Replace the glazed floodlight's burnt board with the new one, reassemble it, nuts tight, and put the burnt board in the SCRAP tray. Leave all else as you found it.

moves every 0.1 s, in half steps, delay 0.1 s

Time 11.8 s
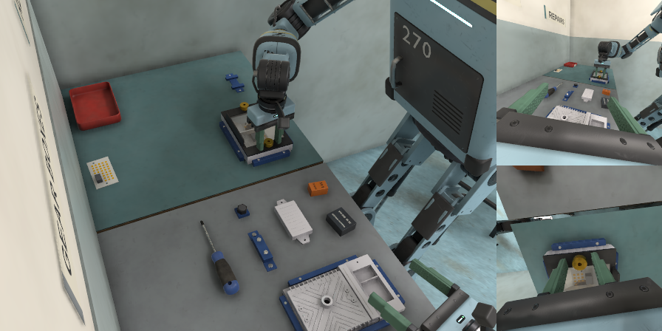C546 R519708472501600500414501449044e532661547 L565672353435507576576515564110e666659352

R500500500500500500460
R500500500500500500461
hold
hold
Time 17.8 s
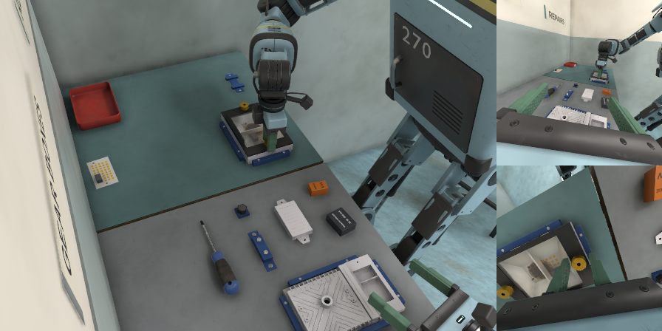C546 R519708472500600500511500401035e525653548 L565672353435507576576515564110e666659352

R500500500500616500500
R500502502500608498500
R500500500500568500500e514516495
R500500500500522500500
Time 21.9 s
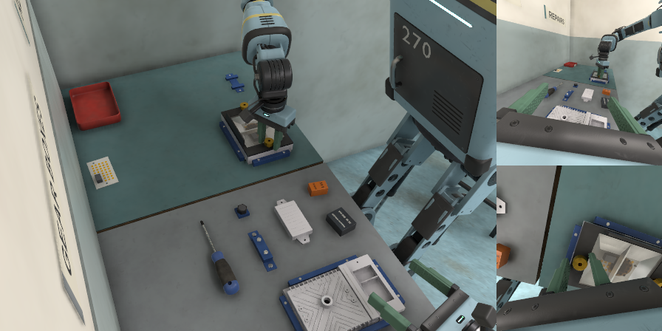C546 R519708472500600500423500564035e510629544 L565672353435507576576515564110e666659352

R500500502500618500500
R500500500500618500500
R500500500500618498500
R500500500500618498500
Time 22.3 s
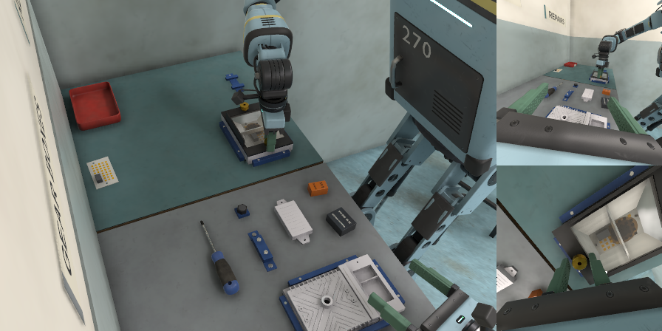C546 R519708472500600500501500600035e513633546 L565672353435507576576515564110e666659352

R500500500502618500500e510518503
R500500500502616500500
R500500500500618500500
R500502500500618500500
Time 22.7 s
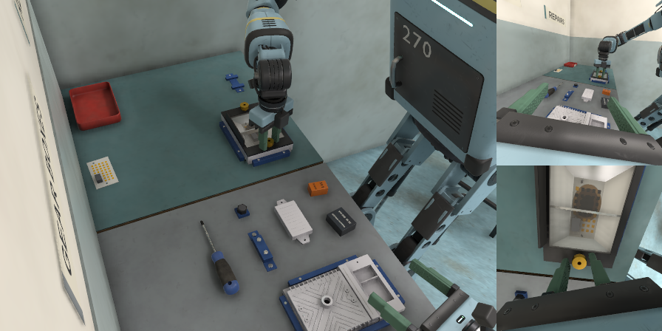C546 R519708472501600500579499562035e515638547 L565672353435507576576515564110e666659352

R500500500500616500500
R500500500500616500500e512520503
R500500500500616500500
R498500500500618500500
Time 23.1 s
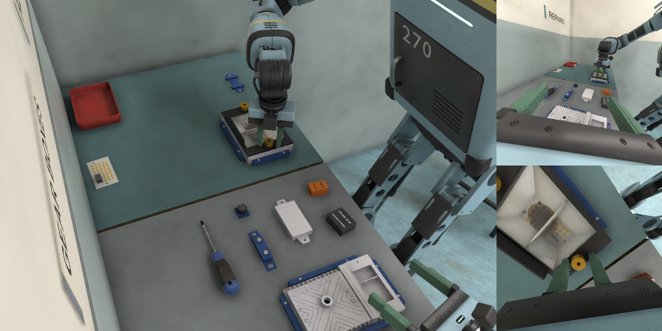C546 R519708472500600500597500477035e519643548 L565672353435507576576515564110e666659352

R500502500500618500500
R500500500500618500500
R500500500500616500500e516524501
R500500500500616500500
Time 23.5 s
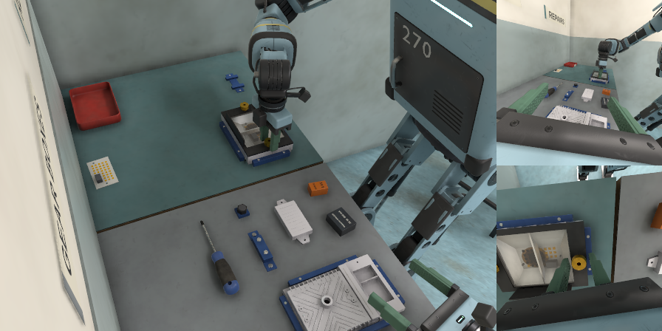C546 R519708472500600500543500410035e523650548 L565672353435507576576515564110e666659352

R500500500500618500500
R500500500500618500500
R500502500500618500500e526528497
R500502502500610500500
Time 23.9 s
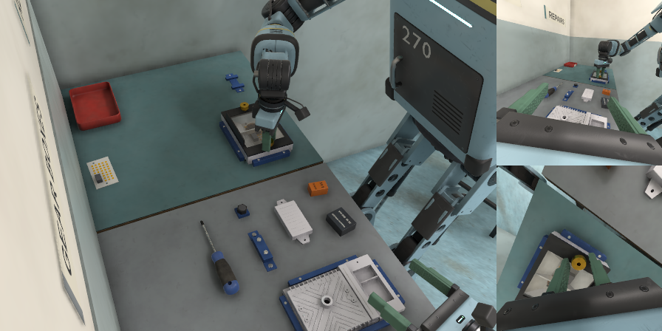C546 R519708472500600500456501410035e528656548 L565672353435507576576515564110e666659352

R500500500500568500500
hold
hold
hold
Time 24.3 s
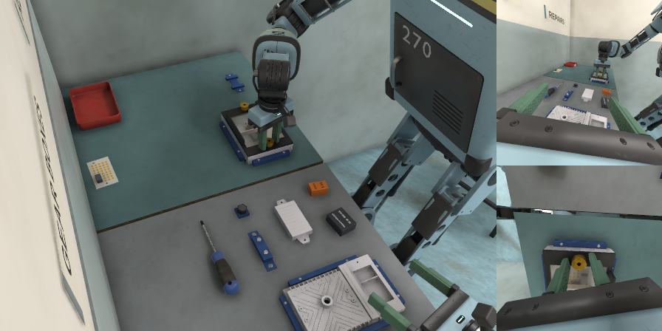C546 R519708472500600501424501436035e531660547 L565672353435507576576515564110e666659352

R502500500500470500465
R502500500500438500500
R500500500500410500500
R500500500500392500500e470466508
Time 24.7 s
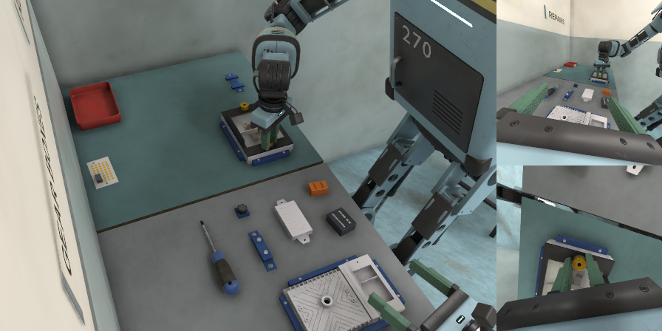C546 R519708472500600500448501415025e530658547 L565672353435507576576515564110e666659352

R500500500500384500500
R500500500500382500500
R500500498500382500500
R500500498500382500500
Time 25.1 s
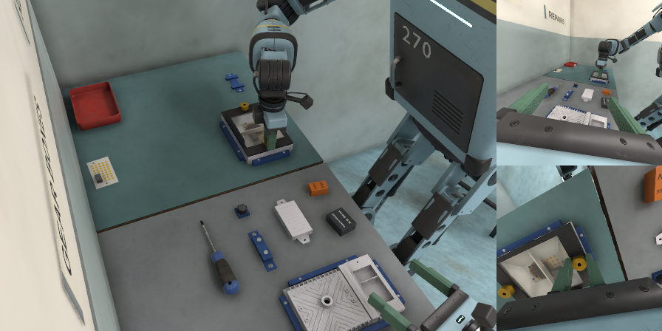C546 R519708472500600500532500405024e524651548 L565672353435507576576515564110e666659352

R500500498500382500500
R500500498500382500500e478470499
R500500498500384500500
R500500498500384500500
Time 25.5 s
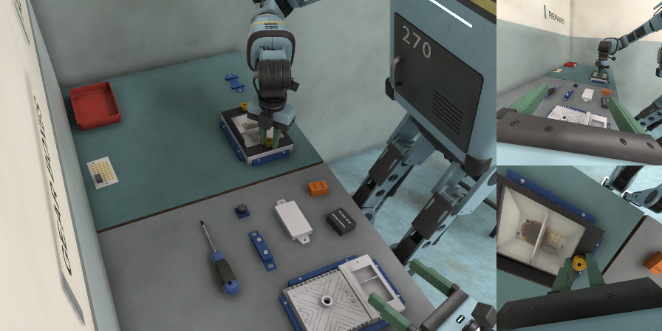C546 R519708472501600501594500466024e520645548 L565672353435507576576515564110e666659352

R500500498500382500500
R502500498498382500500
R502500496498380500500e484472495
R502500498500382500500
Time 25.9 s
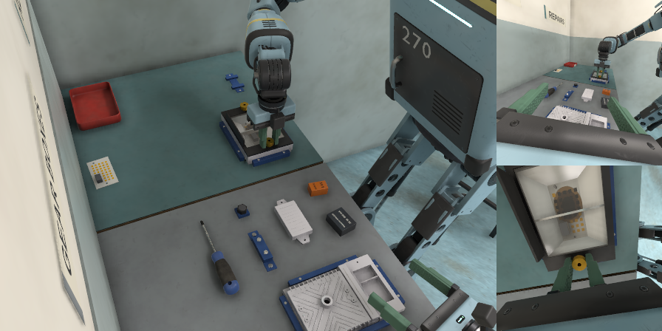C546 R519708472501600500585499552024e516640548 L565672353435507576576515564110e666659352

R502500498500382500500
R502500498500382500500
R502500498498382500500
R502500498498382500500
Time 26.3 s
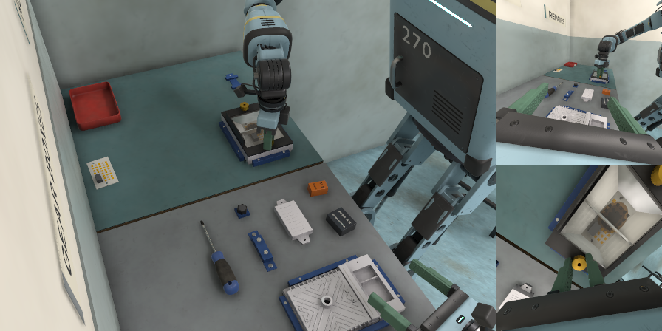C546 R518708472501600501512499599024e513635546 L565672353435507576576515564110e666659352

R502500498500382500500e487474491
R502500498498384500500
R502500498498382500500
R502500498500390500500
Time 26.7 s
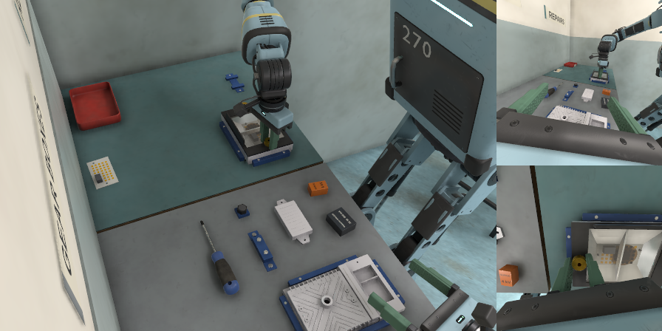C546 R519708472501600500430500571024e511629545 L565672353435507576576515564110e666659352

R502500500500432500500
R502500500498476500500
hold
hold
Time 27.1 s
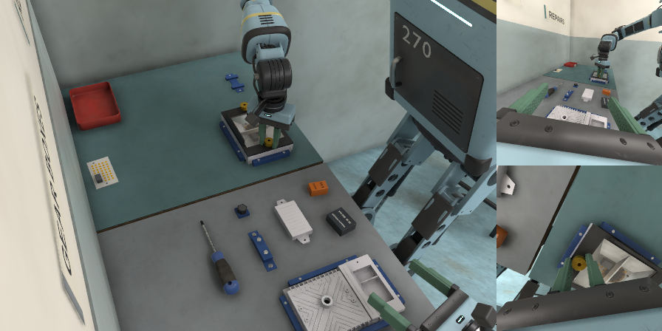C546 R519708472500600500407500536024e510627544 L565672353435507576576515564110e666659352

R502500500500530500510
R502500500500562500500
R500500500500588500500e504512506
R498498500500604500500
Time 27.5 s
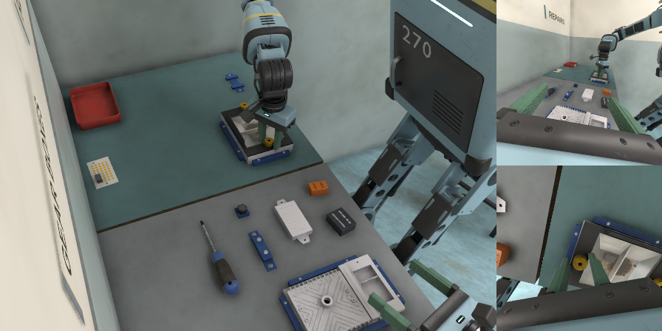C546 R519708472500600500422500563034e510628544 L565672353435507576576515564110e666659352

R500500500500610500500
R500500500500612500500
R500500500500614500500
R500500500500612500500
